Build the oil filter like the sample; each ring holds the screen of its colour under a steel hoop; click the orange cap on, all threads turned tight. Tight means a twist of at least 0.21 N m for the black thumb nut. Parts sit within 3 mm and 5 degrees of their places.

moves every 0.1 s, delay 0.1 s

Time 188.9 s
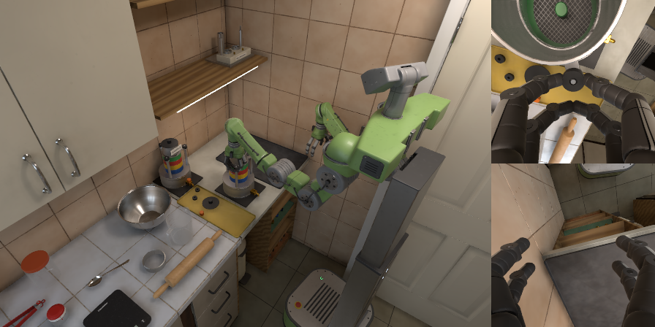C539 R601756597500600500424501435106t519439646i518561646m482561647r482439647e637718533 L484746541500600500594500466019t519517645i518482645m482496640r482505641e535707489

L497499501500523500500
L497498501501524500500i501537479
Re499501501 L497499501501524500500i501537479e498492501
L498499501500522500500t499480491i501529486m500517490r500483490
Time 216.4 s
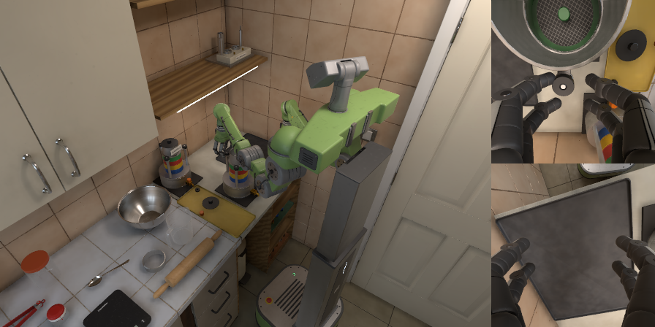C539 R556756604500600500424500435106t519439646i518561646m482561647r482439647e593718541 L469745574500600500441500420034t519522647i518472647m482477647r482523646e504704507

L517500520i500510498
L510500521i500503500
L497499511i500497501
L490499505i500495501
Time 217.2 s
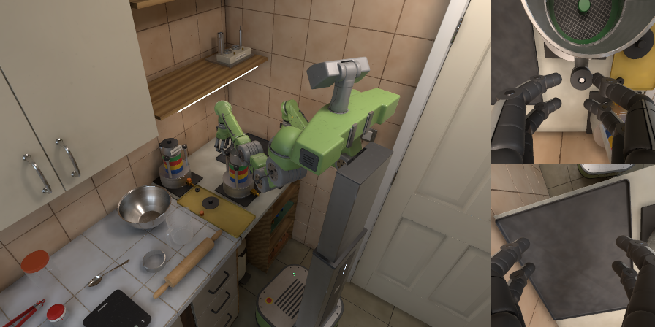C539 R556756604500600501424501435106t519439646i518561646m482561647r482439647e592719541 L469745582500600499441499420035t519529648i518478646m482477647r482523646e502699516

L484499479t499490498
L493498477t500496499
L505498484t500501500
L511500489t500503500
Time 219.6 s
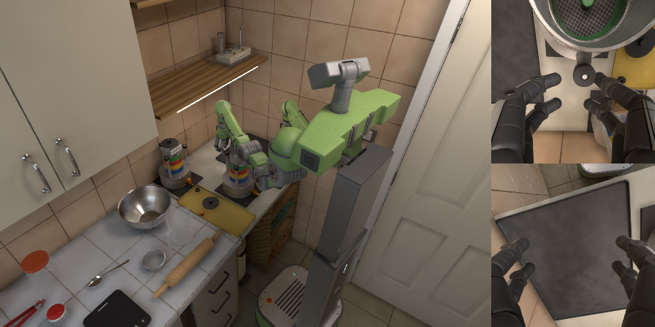C539 R556756604500600501424501435106t519439646i518561646m482561647r482439647e592719541 L469745583500600500441500419037t519531648i518477646m482477647r482523646e502700516

L493498478t499494498
L507496484t500502500
L513497488t501505501
L512499489
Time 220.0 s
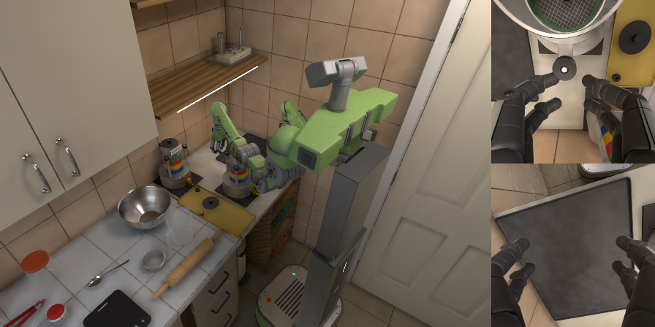C539 R556756605500600500424500435106t519439646i518561646m482561647r482439647e593718541 L466745578500600501441501420032t518520646i518472648m482477647r482523646e502703511

L509501487i500508499
L505501488499499500500t500503500i500506498m500498499r500502500
L504501498499494500500i500506498m500498500
L503500510500487500500i500506498
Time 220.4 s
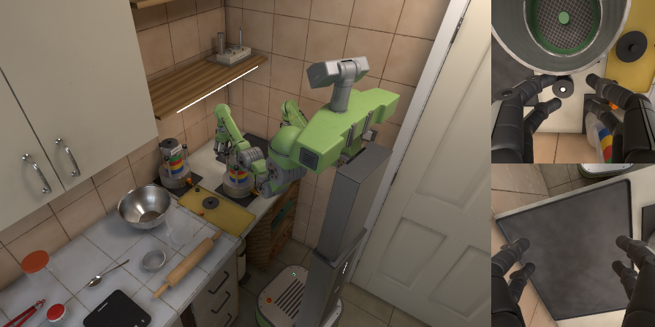C539 R556756604500600500424500435106t519439646i518561646m482561647r482439647e592718541 L470745574500600501442500419034t518524646i518474647m482477646r482523646e504705508

L498499511500476500500r500501500
L493499506500470500500t500498500i500501500m500503500r500498500
L494500501500479500500t500492500i500498501m500508500r500492500
Lt500489500i500497501m500512500r500488500
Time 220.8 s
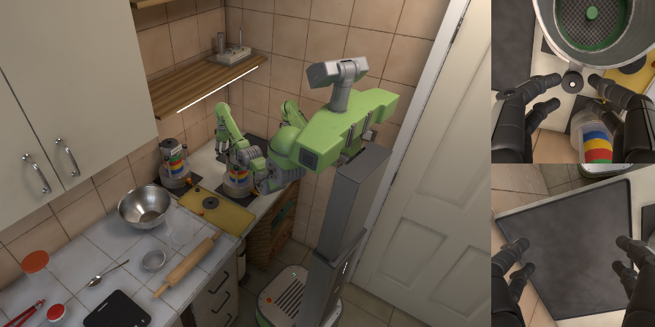C539 R556756605500600500424500435106t519439646i518561646m482561647r482439647e592718541 L468745578500600500472500404030t518524646i518478646m482477647r482524646e502705512

L501500497t500497500i500501500m500502499r500498500
L501500497501500500500t500494497i500512496m500509496r500492496
L501500499t500485492i500527489m500520489r500480489
Lt500476487i500537480m500533480r500467480
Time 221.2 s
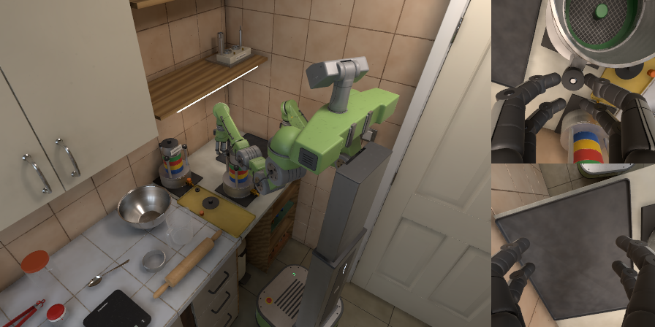C539 R556756604500600500424501435106t519439646i518561646m482561647r482439647e592718541 L468745577500600501475501403022t518518646i518480645m482486644r482514645e502706511

Lt500475487i500537480m500528483r500472483
Lt500471485i500538479m500525485r500475485
Li500537480r500476486
L501498499500502500500
L501499500500508500500i500537479
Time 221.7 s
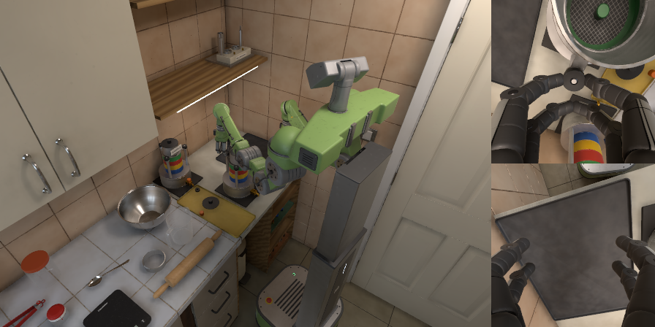C539 R556756604500600500424501435106t519439646i518561646m482561647r482439647e592718541 L468746577500600501475500403019t519518645i518483645m482495641r482505641e502706512

L502499501500515500500
L502499502500519500500
L503499502500521500500
L503499502500521500500
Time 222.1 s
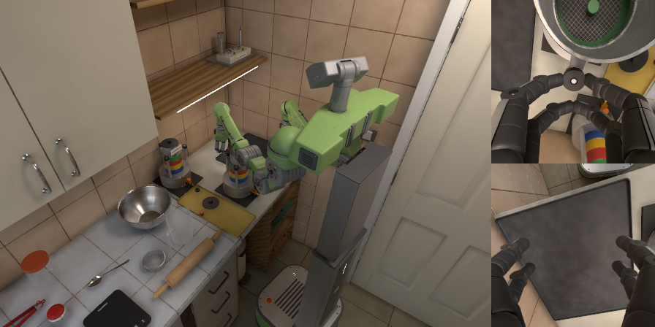C539 R556756604500600500424501435106t519439646i518561646m482561647r482439647e592718541 L468746578500600500455500411019t519518645i518483645m482495641r482505641e502704512

L503499501500519500500
L502499500500513500500
hold
hold
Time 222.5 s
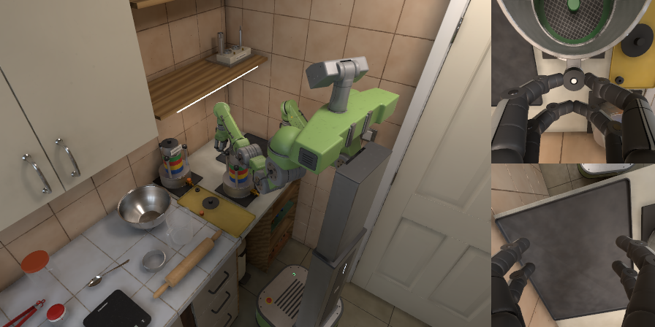C539 R556756604500600500424501435106t519439646i518561646m482561647r482439647e592718541 L469746579500600500437500423020t520518645i518483645m482495641r482505641e503703512

L502499500500510500500
L503499501500520500500t498472486i501538478
L504499501500524500500
L504499501500524500500
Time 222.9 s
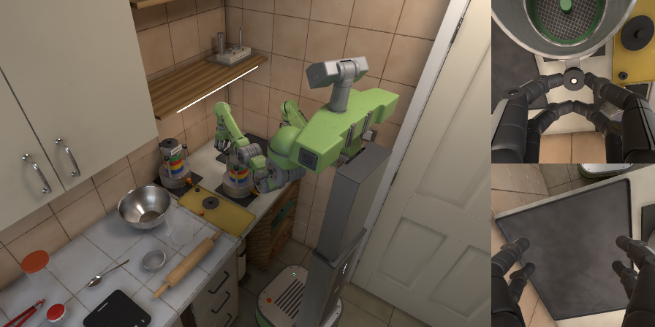C539 R556756604500600500424501435106t519439646i518561646m482561647r482439647e592718541 L469746580500600500425500434020t520518645i518483645m482495641r482505641e503702513

L504499501500524500500i501538478
Re499501501 L504498500500523500500t499478490i501530485m500519489r500481489e501492500
L503498500501516500500t499492497i500511496m500507497r500493497e501494501
L501498501501507500500t500501500i500499500m500499500r500501500
